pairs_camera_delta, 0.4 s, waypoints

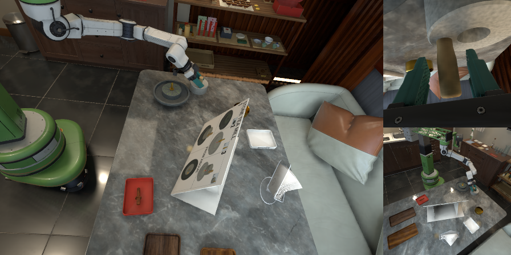R 55 -262 1148, 62 51 59, 3 -78 63, 50. Base. Camera 805, 13 -62 -78

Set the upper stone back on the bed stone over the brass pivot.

position x=+6 y=+3 z=+3 rotation rx=+0.2 ry=+0.5 rz=-0.3 grip=-43 | base forward=+0 left=+0 turn_left=+0.0
